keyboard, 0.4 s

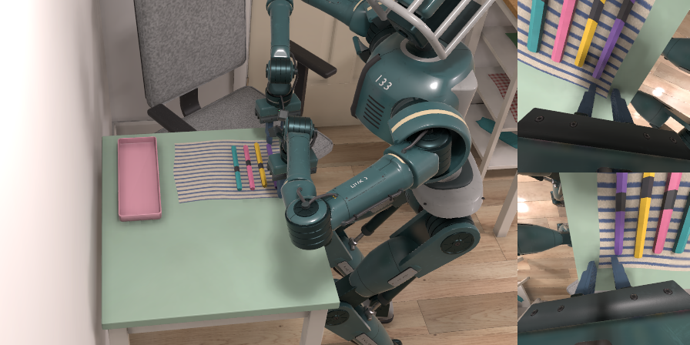R 119 1277 1495, 2 100 -6, -94 0 -33, 28. L 145 1277 1296, -3 100 6, 95 1 33, 28. Base. Camera 1290, 4 68 73, 100 -6 0

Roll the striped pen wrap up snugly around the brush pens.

R> f1 x27 L> f1 x28
